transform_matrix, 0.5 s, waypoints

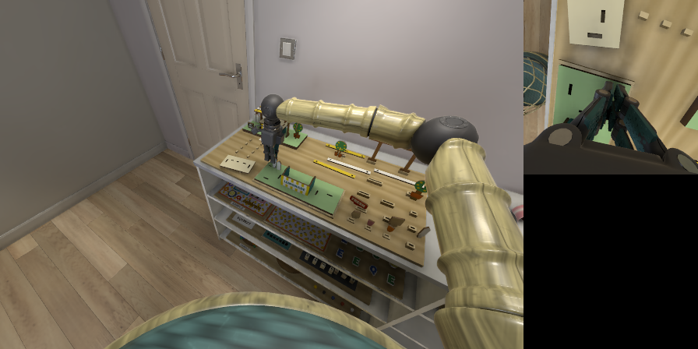R 805 74 81, 0 0 -100, 92 -40 0, 5. Base. Head 9 44. Camera 132 12 630, 71 11 -69, 15 -99 0
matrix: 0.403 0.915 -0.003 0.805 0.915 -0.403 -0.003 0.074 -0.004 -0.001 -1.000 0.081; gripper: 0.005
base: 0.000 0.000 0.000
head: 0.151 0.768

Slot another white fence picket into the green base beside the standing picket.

matrix: 0.403 0.915 -0.002 0.805 0.915 -0.403 -0.002 0.074 -0.003 -0.001 -1.000 0.075; gripper: 0.000
head: 0.153 0.768
